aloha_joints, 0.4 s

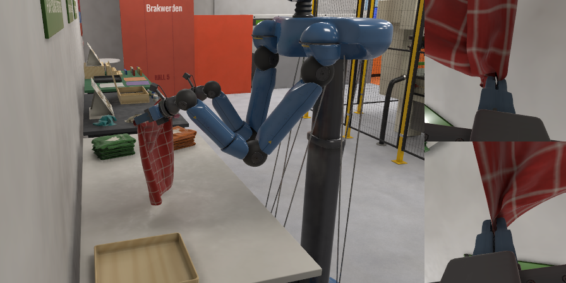R joints -11 4 142 -36 -80 -159, 537 -259 413, 85 -43 -31, 45 89 0, 6. L joints -12 30 107 28 -77 160, 678 -14 414, 67 -60 -42, 67 75 -1, 2. Torso joints 736. Base. Camera 830 1440 800, -27 -91 -31, -96 29 0
[-0.208, 0.520, 1.864, 0.484, -1.336, 2.787, 0.02, -0.192, 0.072, 2.471, -0.633, -1.401, -2.782, 0.07, 0.736, 0.000, 0.000, 0.000]

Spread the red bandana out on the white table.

[-0.208, 0.520, 1.864, 0.484, -1.336, 2.788, 0.02, -0.192, 0.072, 2.471, -0.633, -1.401, -2.782, 0.08, 0.736, 0.000, 0.000, 0.000]
